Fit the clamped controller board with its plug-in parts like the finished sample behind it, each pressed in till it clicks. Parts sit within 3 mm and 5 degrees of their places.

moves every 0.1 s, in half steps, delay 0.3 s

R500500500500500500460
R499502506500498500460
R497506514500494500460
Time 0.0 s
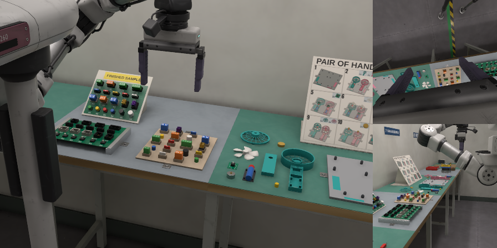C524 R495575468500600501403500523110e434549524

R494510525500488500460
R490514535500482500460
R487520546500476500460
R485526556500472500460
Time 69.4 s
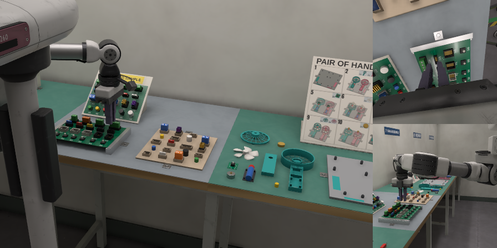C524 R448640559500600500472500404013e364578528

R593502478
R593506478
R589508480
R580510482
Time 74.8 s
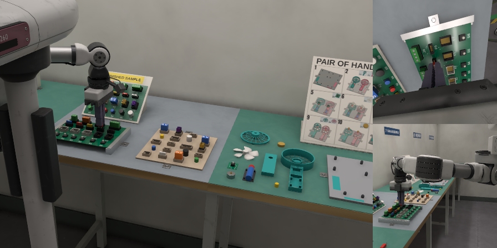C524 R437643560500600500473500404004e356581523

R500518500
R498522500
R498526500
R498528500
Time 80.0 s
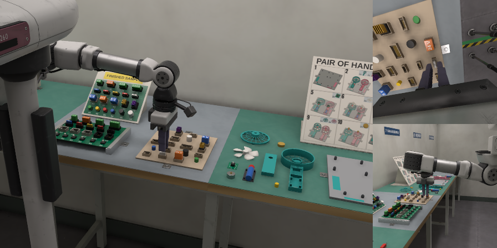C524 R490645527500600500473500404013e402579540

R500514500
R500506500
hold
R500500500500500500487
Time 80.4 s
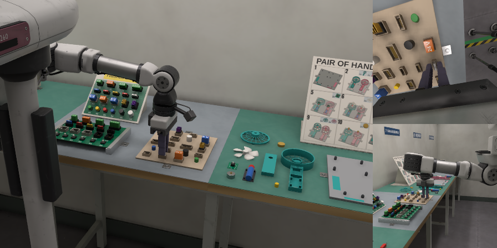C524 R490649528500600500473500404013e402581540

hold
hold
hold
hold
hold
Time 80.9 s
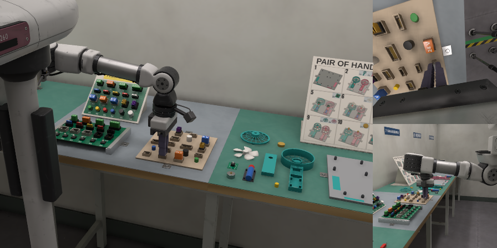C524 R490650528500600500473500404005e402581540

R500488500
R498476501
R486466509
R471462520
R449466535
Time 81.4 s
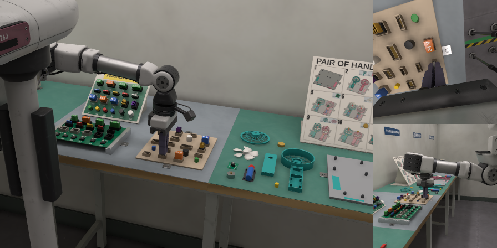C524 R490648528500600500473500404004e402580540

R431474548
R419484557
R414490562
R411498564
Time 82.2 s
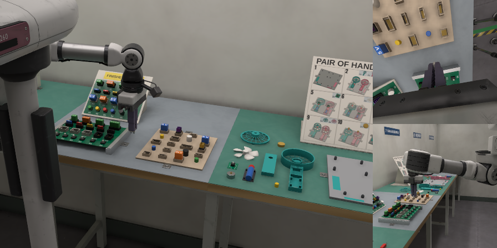C524 R462639546500600500473500404004e376577534

R456510529
R476512517
R490514508
hold
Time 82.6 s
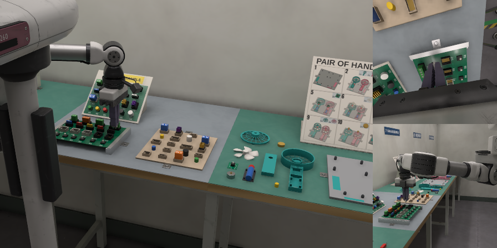C524 R448641556500600500473500404004e364578528

hold
hold
hold
hold
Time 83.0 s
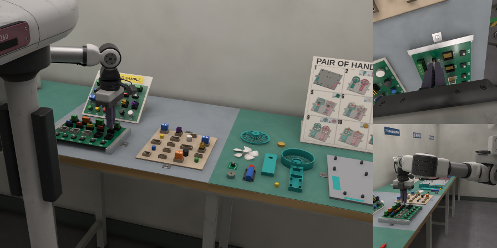C524 R446643558500600500473500404004e362580527

R500506500
R502512500
R500516498
R499518498
R498522500
R498526500
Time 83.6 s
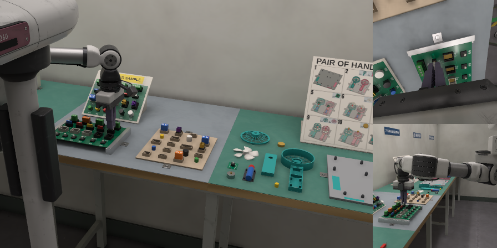C524 R446644558500600500473500404004e362580527

R498526500
hold
hold
R498534500
R497540497
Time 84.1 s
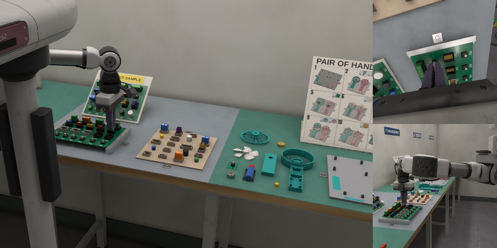C524 R446645558500600501473501404004e362581527

R497542497
R497534497
R499522498
R498508500
R500502500
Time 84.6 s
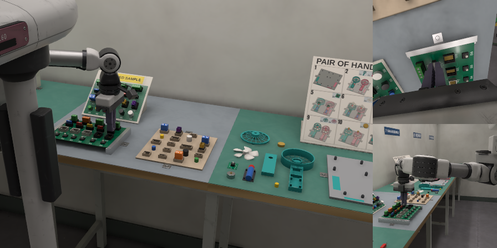C524 R446646558501600502473502404004e362581527

R500498500
R500496500
hold
hold
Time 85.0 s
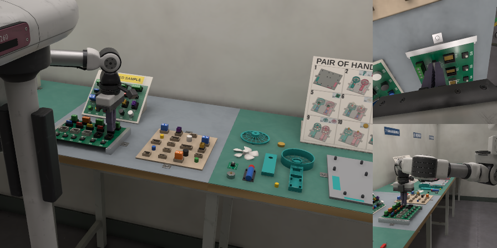C524 R446646558500600500473500404004e362581527

hold
hold
R500500500
hold
hold
hold
R500500500500500500510
R500500500500500500509
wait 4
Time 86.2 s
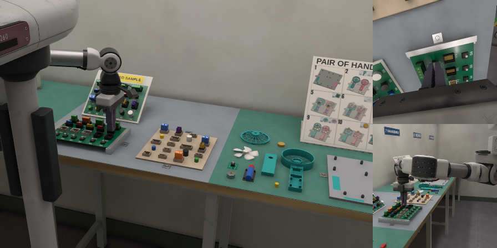C524 R446646558500600500473500404004e362581528

R500496500
R500484500
R506476501
R523476505
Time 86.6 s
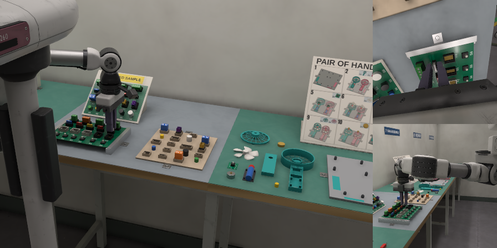C524 R446646558500600500473500404013e362581528

R542480512500500500512
R559484520
R572490525
R582494527
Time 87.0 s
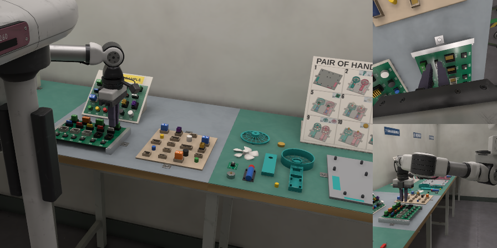C524 R449641559500600500473500404013e364579528

R586498528
R586502528
R582504525
R575506523
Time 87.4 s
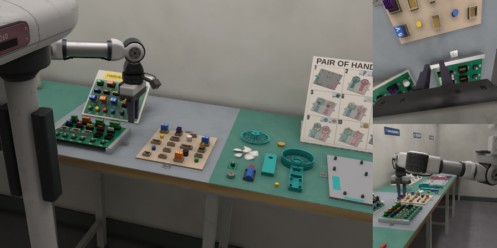C524 R465639565500600500473500404025e379578535

R565508521
R549510518
R534512512
R519514506
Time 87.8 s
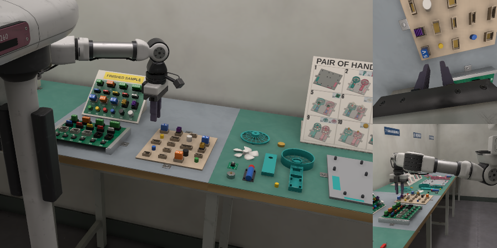C524 R482640570500600500473500404025e397579539

R506512501
R500506500
hold
hold
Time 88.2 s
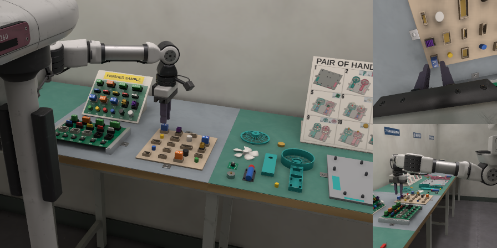C524 R489643573500600500473500404025e406581540

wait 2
R500516500
R500530500
R500530500
R500520500
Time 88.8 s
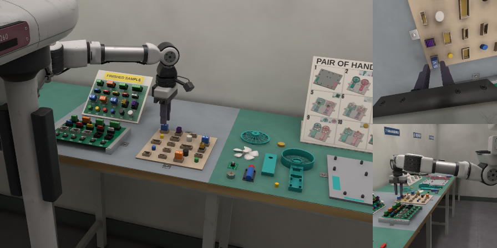C524 R489643573500600500473500404025e406582540

hold
R500502500
R500500500500500500475
hold
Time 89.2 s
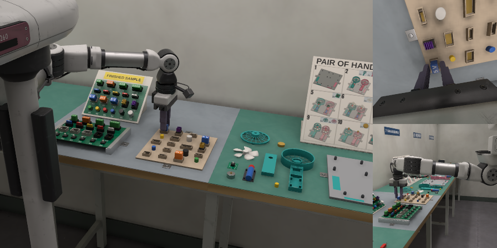C524 R489649573500600500473500404025e406585540

hold
hold
hold
hold
hold
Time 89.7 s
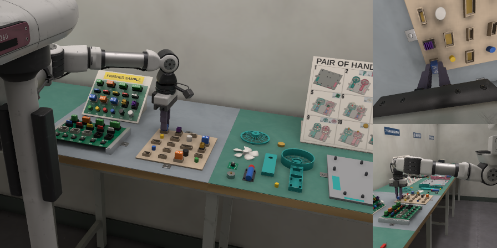C524 R489649573500600500473500404015e406585540

hold
R500488500
R498476500
R486464499
R470460495
R446462492
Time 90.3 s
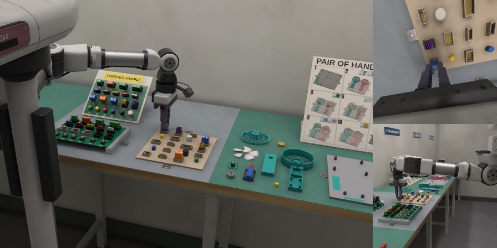C524 R489647573500600500473500404015e406584540

R425468489
R409476487
R403484486
R399492485
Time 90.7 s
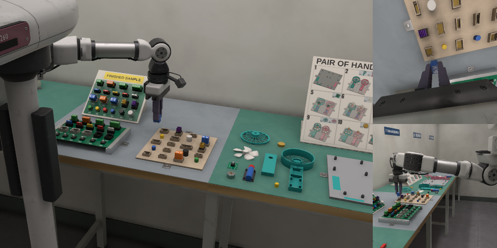C524 R480639571500600501473501404015e399580539

R399496485
R399498485
R397500484
R397502484
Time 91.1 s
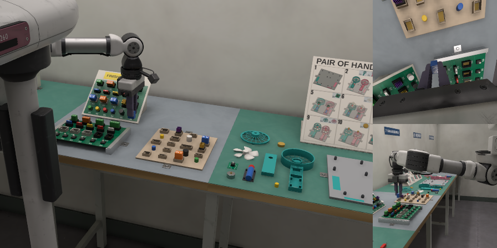C524 R458636568500600501473501404015e379577534

R399502485e420510449
R399502485
R399506485498500500500
R407510487
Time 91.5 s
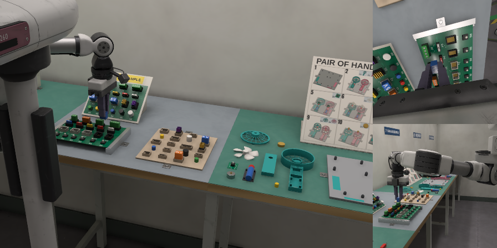C524 R436636564500600501473501404015e359576524

R418512489
R438516492
R454518494
R474518496
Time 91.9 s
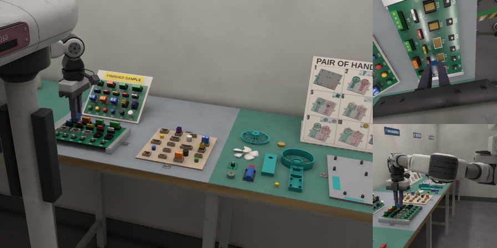C524 R415638560501600500473500404015e343579511

R490516498
hold
R500502500
hold
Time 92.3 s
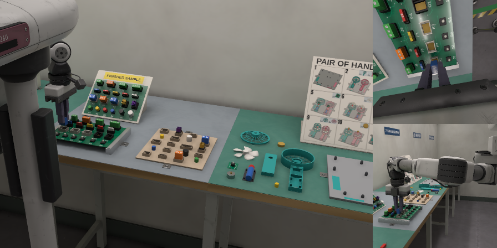C524 R407641559500600500472500404015e337581505

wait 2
R500504500
R500510500
R500516500
R500518500
R500522500
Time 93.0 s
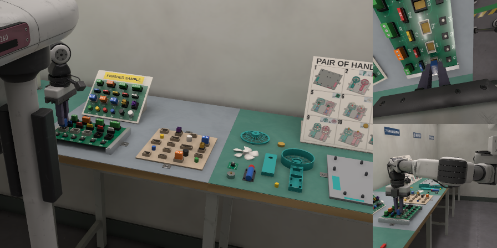C524 R407642559500600500473500404015e336581504

R498528500
R499534498
R499540498
R499540498498500501500
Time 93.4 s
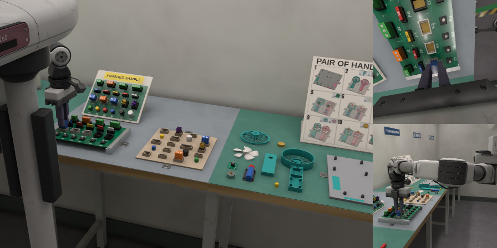C524 R407644559500600501473501404015e336582505

hold
R498522500
R500510500
R500502500
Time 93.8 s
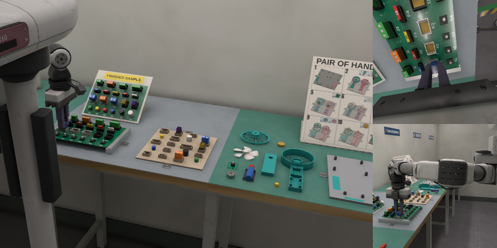C524 R407645559500600501473501404015e336583505

R500498500
hold
R500496500
hold
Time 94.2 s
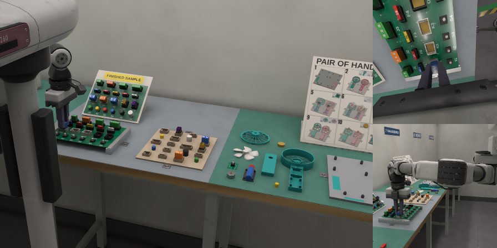C524 R407645559500600500472500404015e337582505

hold
hold
R500500500
hold
hold
hold
R500500500500500500510
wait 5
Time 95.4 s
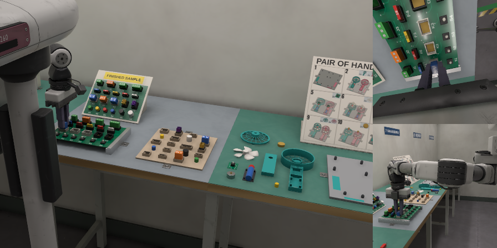C524 R407645559500600500472500404015e337582505

R500494500
R500482500
R509474498
R529478488
R554484480
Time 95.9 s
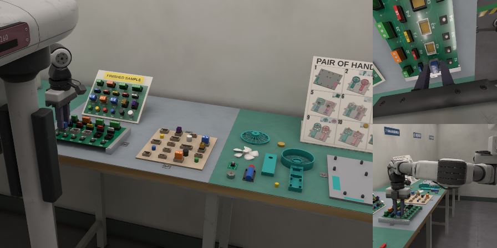C524 R407644559500600500472500404025e337582505

R572490474
R585492468
R594494464
R599498463
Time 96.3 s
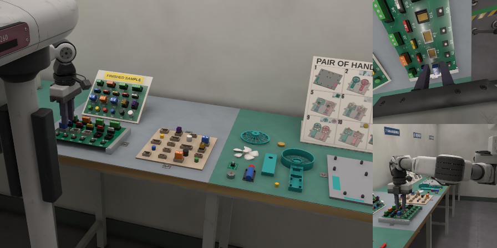C524 R411640557500600500473500404025e339579507

R601500462
R601500462
R601500462
R599500461
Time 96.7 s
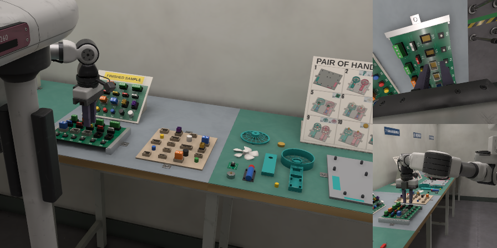C524 R433639550500600500473500404025e350577518

R599500461
R601500462
R601500464
R599500463
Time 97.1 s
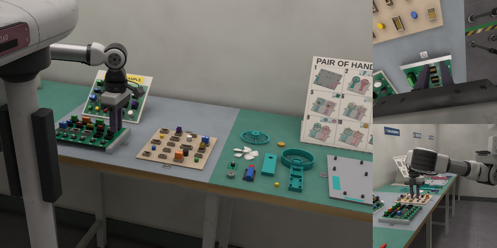C524 R455639541500600500473500404025e367575529

R599502461
R597504463
R588506467
R574510472
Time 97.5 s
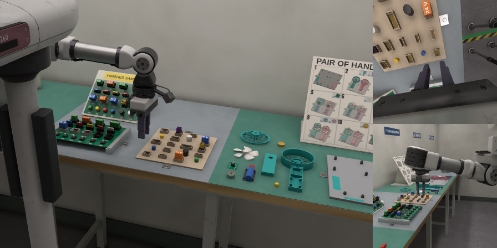C524 R477639533499600500473499404025e388573536

R558512479
R540512485
R521514490
R507512497
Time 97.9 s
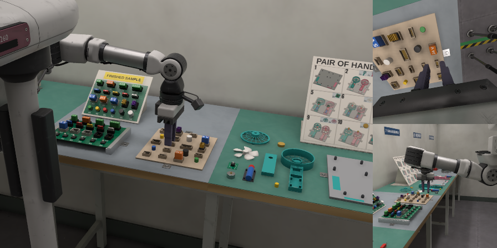C524 R496640526499600499473499404025e409574539

R502506500
R500502500
hold
hold
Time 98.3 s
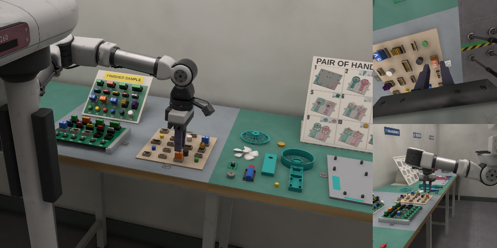C524 R502643524500600499473499404025e415576539

hold
R500516500
R500530500502500500500
R500528500
R498520500
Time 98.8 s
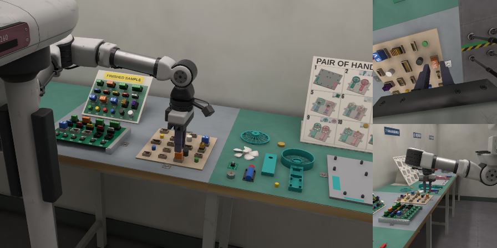C524 R502643524500600499473500404025e414576539

hold
hold
R500500500500500500475
hold
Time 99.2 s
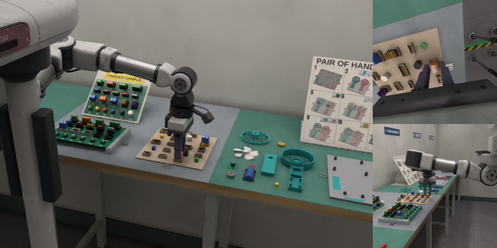C524 R502649524500600500472500404025e415578539

hold
hold
hold
hold
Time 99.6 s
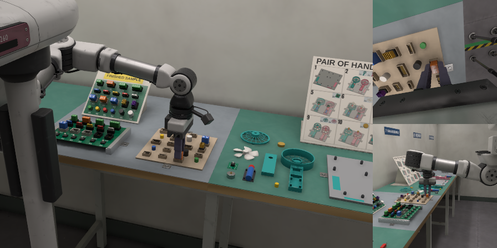C524 R502649524500600500472500404016e415578539

R500488500
R498474501
R482466508
R464464514e457490500
R441468523
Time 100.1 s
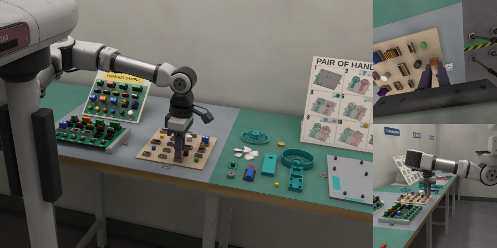C524 R502647524500600500472500404015e415578539

R421476531
R407482536498500500500
R401488539
R398494540
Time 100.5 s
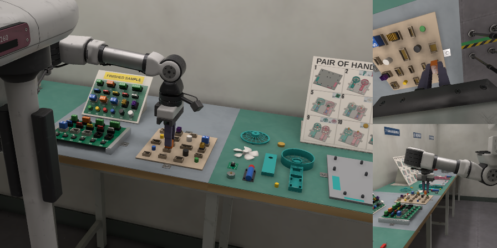C524 R492640528500600501472501404015e406575539

R396500540
R396502542
R396500542
R396500540
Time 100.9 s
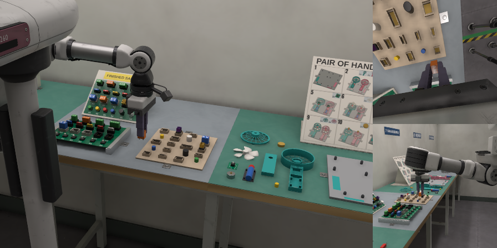C524 R470638536501600500472500404015e384574535

R396500540
R398502540
R399504538
R407506536
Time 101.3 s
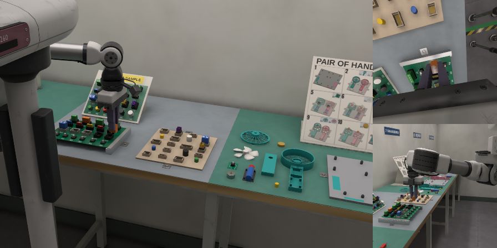C524 R447638545501600500472500404015e363575526

R419506532
R434508526
R451512517
R471514512
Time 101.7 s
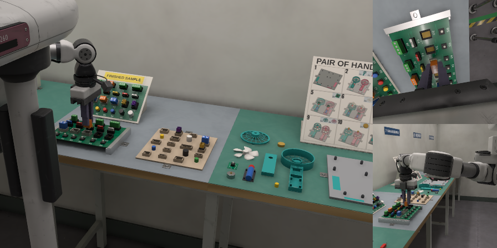C524 R426639553500600500472500404015e347577515

R488512506
R498508501
hold
hold
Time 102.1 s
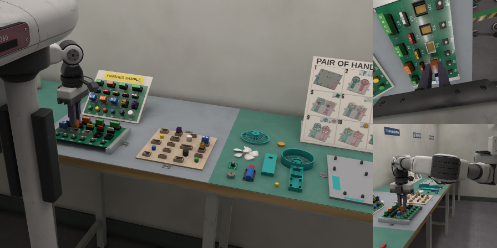C524 R417641556500600500472500404015e341579510

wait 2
R500504500
R500510500
R500514500
R500518500
